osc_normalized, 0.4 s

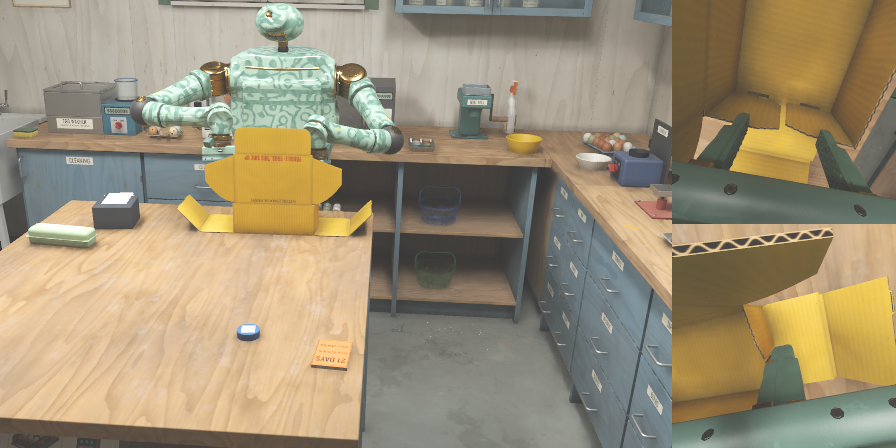R 451 -159 135, 24 5 -97, -4 -100 -6, 0. L 448 132 106, 1 0 -100, -100 3 -1, 71. Base. Camera 2470 198 764, -94 0 -35, -1 100 2

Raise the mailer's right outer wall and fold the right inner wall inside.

[-0.074, -0.526, -0.048, 0.213, 0.271, 0.042, 1.00, 0.000, 0.000, 0.000, 0.000, 0.000, 0.000, -0.30, 0.000, 0.000, 0.000]
